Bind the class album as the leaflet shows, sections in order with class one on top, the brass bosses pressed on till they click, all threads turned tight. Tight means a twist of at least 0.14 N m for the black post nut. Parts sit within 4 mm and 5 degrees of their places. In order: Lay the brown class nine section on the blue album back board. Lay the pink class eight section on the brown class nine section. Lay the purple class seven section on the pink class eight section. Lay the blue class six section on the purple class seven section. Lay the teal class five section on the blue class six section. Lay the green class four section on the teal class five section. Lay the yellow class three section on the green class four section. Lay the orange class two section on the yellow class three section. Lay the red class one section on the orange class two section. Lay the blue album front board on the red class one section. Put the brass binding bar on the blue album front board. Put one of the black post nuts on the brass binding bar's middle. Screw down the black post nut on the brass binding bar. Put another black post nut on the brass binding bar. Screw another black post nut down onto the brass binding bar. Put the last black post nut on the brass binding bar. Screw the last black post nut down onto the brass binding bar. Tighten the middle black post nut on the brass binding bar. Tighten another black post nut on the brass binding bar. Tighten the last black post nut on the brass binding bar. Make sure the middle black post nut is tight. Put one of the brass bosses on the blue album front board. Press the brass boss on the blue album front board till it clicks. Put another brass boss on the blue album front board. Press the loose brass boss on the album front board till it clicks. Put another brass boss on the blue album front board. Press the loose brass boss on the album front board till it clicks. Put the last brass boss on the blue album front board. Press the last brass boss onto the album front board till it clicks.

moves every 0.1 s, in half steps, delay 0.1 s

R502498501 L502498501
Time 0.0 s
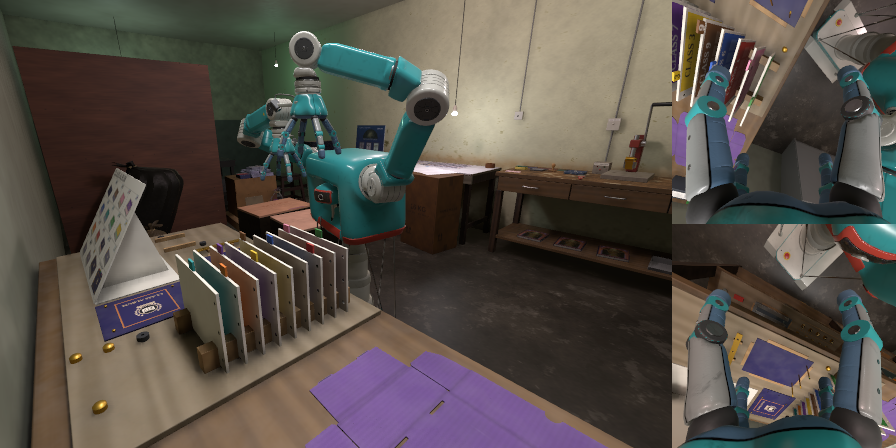C518 R453538529500600500541500409126t500427623i572500623m500572623r428500623e413505586 L482512449500600500459501591126t500573623i573500623m500427623r427500623e551483450

R502492501 L502492501
R502476501e499502491 L502476501e503480503
R502460501e499496487 L504460502e504460506
R504452502e501484487 L503452503e503452508
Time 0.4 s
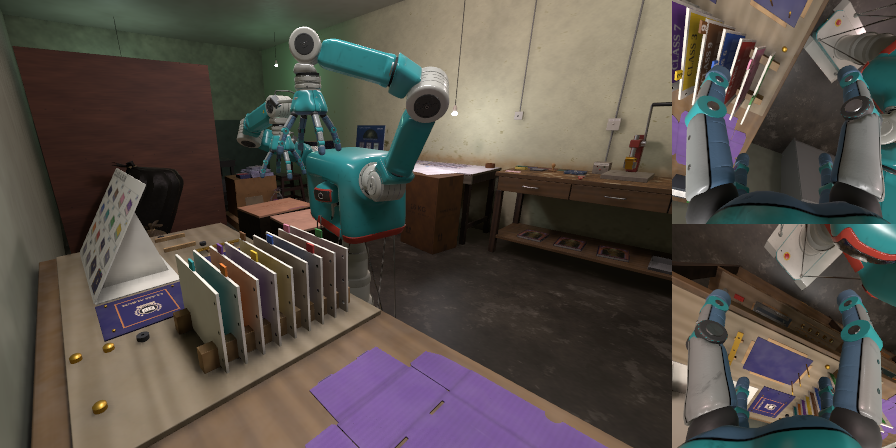C518 R454535529501600500541500409126t500427623i572500623m500572623r428500623e414505586 L482509449500600500459500591126t500573623i573500623m500427623r427500623e551482450

R502454501e502478490 L502452501e500454506
R500460500e501480492 L498460499e501456503
R500474500e499488493 L498474499e503466499
Re498502495
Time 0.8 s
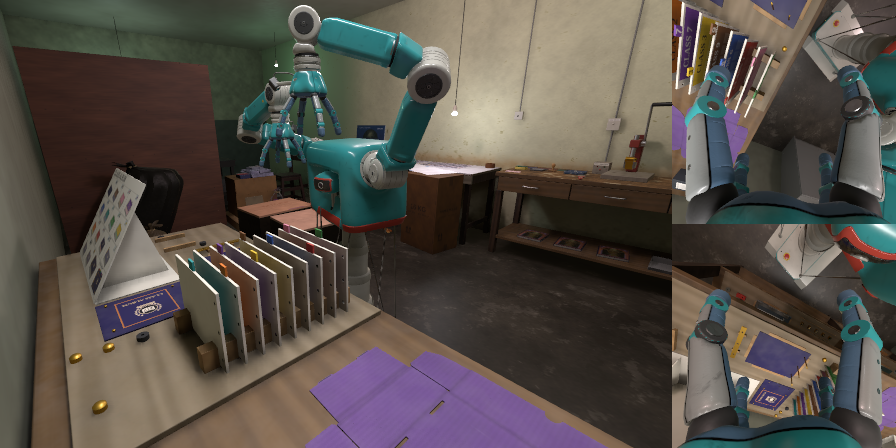C518 R454526529500600500541499409126t500427623i572500623m500572623r428500623e414501583 L482500449500600500459501591126t500573623i573500623m500427623r427500623e551471451

R500498500
hold
hold
hold
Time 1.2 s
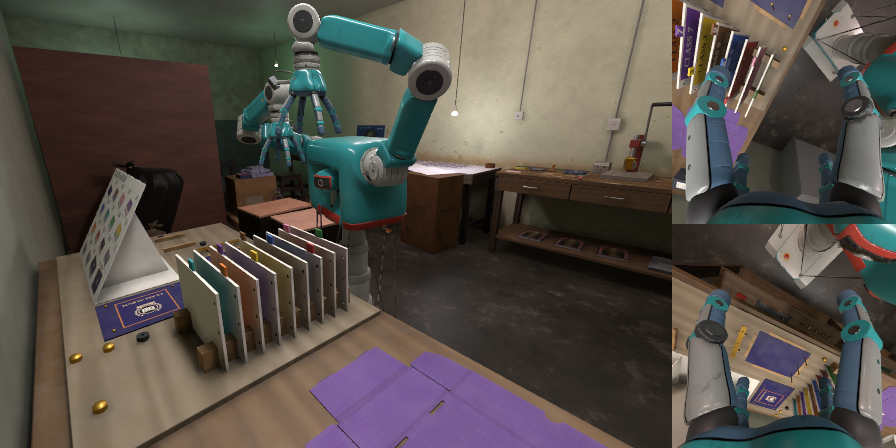C518 R453526528500600500541500409126t500427623i572500623m500572623r428500623e414501583 L482500448500600500459501591126t500573623i573500623m500427623r427500623e551469451

B503500497
B514500486
B525499473
B526500470
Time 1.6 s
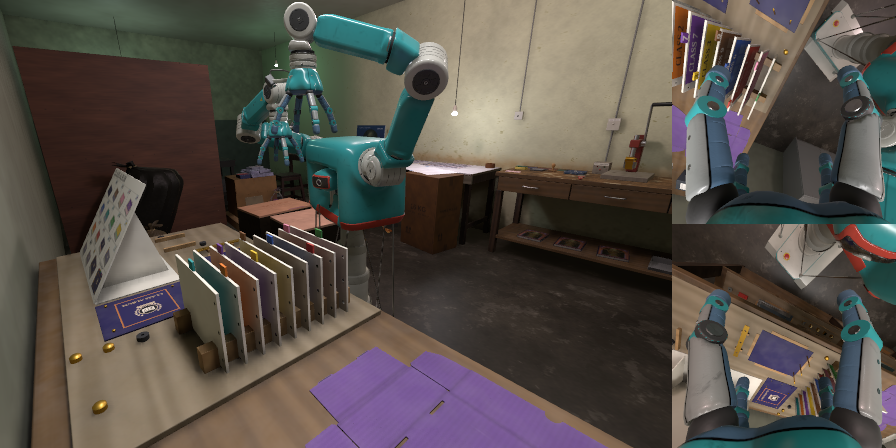C518 R450526529500600499539500408126t500427623i572500623m500572623r428500623e411501583 L477499448500600499461500592126t500573623i573500623m500427623r427500623e547469450

R496500500 L494500500 B518501478
L512496503
hold
hold
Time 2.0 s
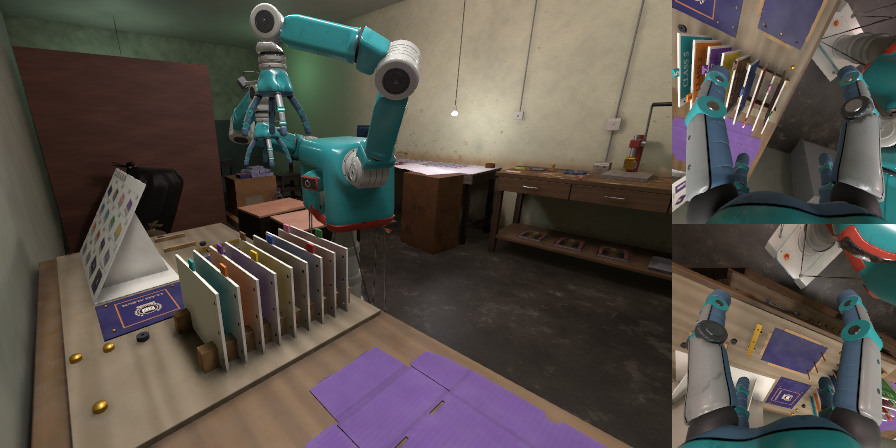C518 R442526529500600500534500406126t500427623i572500623m500572623r428500623e406501586 L465500447500600499466501594126t500573623i573500623m500427623r427500623e533469445

hold
hold
hold
hold
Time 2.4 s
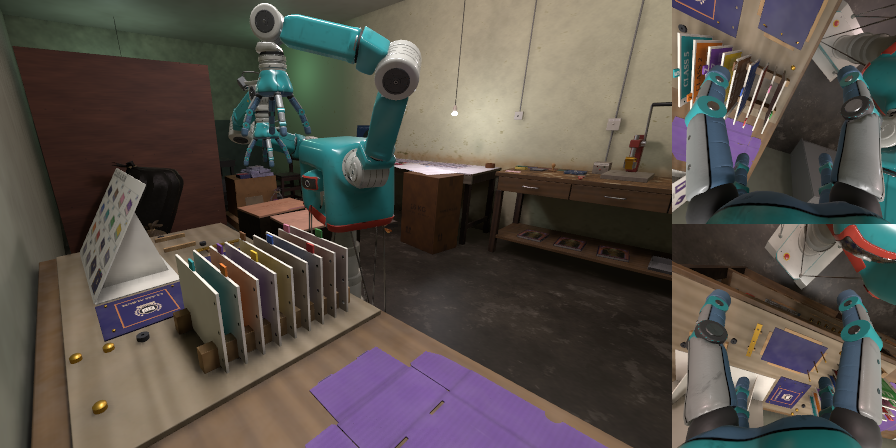C518 R441526529501600500534500406126t500427623i572500623m500572623r428500623e406501586 L464500447500600500465501594126t500573623i573500623m500427623r427500623e533469445

hold
hold
R500498500t500501500i499500500m500499500r501500500 Lt500499500i499500500m500501500r501500500 B500500500
R500502496496502494500t500509500i491500500m500491500r509500500 L503502497500502500500t500491500i491500500m500509500r509500500
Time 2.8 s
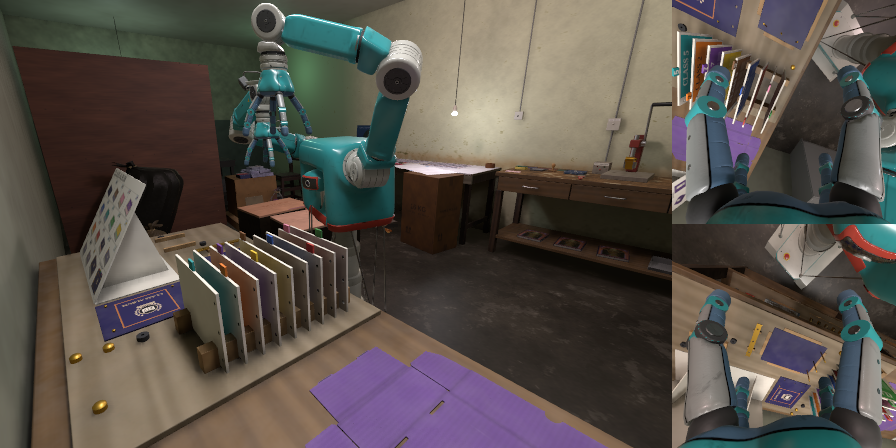C518 R441526529500600500535500406126t500427623i572500623m500572623r428500623e406501586 L464500447500600500465501594126t500573623i573500623m500427623r427500623e533469445

R491508490492504488500t500512500i488500500m500488500r512500500e489506517 L499508491500504500500t500488500i488500500m500512500r512500500
R482512482487504484500t500511499i489500499m500489499r511500499e484504528 L496516483500504500500t500489500i489500500m500511500r511500500
R479516478483506478500t500508499i490500499m500490499r510500499e481512531 L496520479500506500500t500492500i489500500m500511500r511500500
R479518476482506475500t500506500i489500500m500489500r511500500 L495526476500508500500t500494500i489500500m500511500r511500500
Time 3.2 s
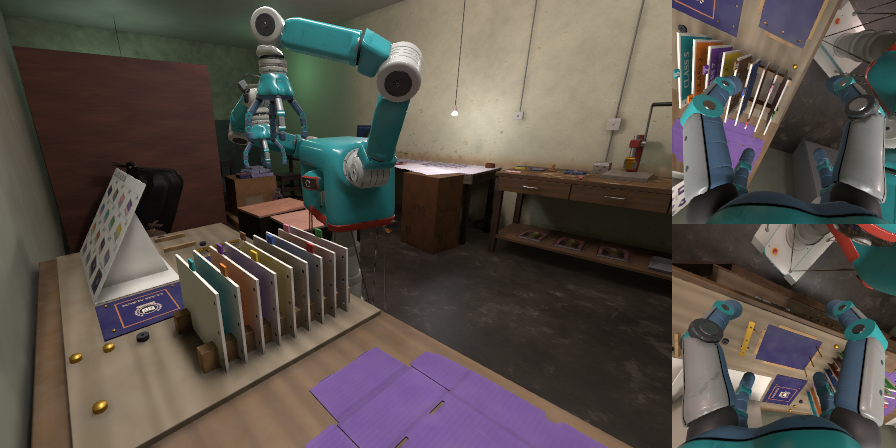C518 R439528526510599492532490406106t500440623i559500623m500559623r441500623e404502589 L464503444500600500468501595107t500560623i560500623m500440623r440500623e533470443

R477520476482506475500t500505500i488500500m500488500r512500500 L492530473500510500500t500495500i489500500m500511500r511500500
R476520475482508475500t500505500i488500500m500488500r512500500 L492532471500510500500t500495500i489500500m500511500r511500500
R477520476482508475500t500506500i488500500m500488500r512500500 L493530469499510502500t500494500i489500500m500511500r511500500
R479518476479506476500t500508500i488500500m500488500r512500500 L496532468500510500500t500492500i489500500m500511500r511500500
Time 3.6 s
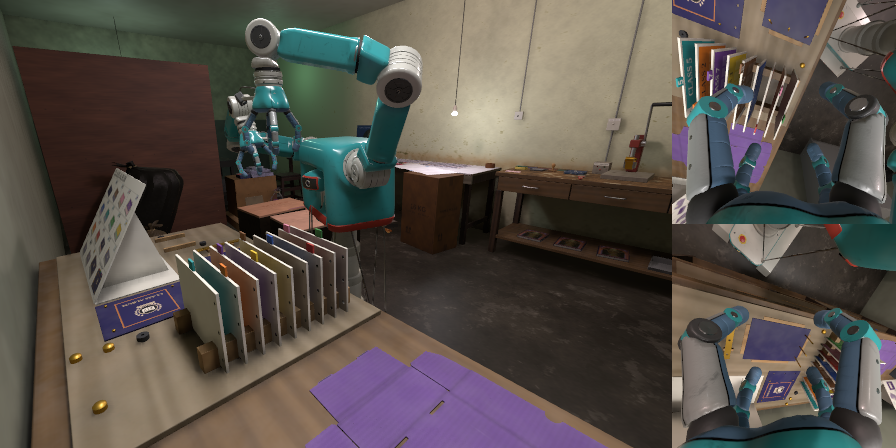C518 R435532521525595480524474407088t500446623i547500623m500547623r453500623e399511594 L462509439501600500474501596089t500554624i548500624m500451623r452500624e532473440

R477518476479506476500t500509500i488500500m500488500r512500500 L494532467500510500500t500491500i488500500m500512500r512500500
R476520475482508475500t500509500i488500500m500488500r512500500 L493532469500510500500t500491500i488500500m500512500r512500500
R478522474482508475500t500511500i488500500m500488500r512500500 L493532469500510500500t500491500i487500500m500513500r513500500
R480520475482506475500t500512500i488500500m500488500r512500500 L493532469500510500500t500488500i487500500m500513500r513500500
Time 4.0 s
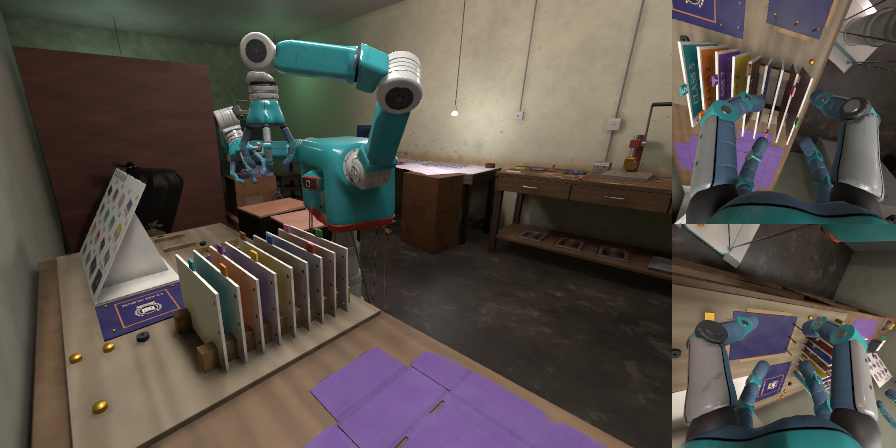C518 R429537514542583464512456411061t500458623i532500623m500532623r468500623e396522598 L461517431501600500482500598062t500542624i533500624m500467624r467500624e532477437

R479520476482506475500t500512500i495500500m500495500r505500500 L493532469499510502500t500487499i487500499m500513499r513500499
R479520476482506475500t500512500i494500500m500494500r506500500 L493532469499510502500t500487499i493500499m500507499r507500499
R480520475482506475500t500512500 L493532469500510500500t500487500i495500500m500505500r505500500
R478520474480508475500t500505498i488500496m500488496r512500496 L493532469500510500500t500498499i495500498m500505498r505500498
